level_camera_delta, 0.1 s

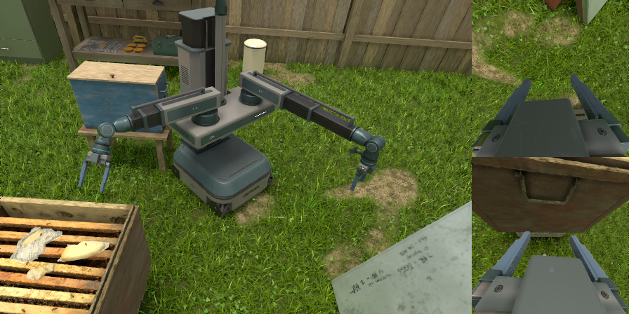R -546 889 838, -17 70 -70, -98 -9 15, 80. L 639 961 988, 0 100 0, -73 0 -68, 80. Camera 1436, 4 64 77, 100 -5 0

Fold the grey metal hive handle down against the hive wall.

done
